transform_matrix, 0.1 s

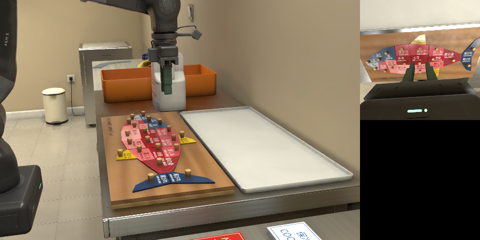R 546 9 181, 1 0 -100, 4 -100 0, 27. Base. Camera 372 -1033 417, 19 94 -30, 98 -20 -2
matrix: 0.999 0.041 0.005 0.546 0.041 -0.999 -0.001 0.009 0.005 0.002 -1.000 0.181; gripper: 0.027
base: 0.000 0.000 0.000

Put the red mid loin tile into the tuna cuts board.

matrix: 1.000 0.024 0.004 0.529 0.024 -1.000 -0.002 0.010 0.004 0.002 -1.000 0.236
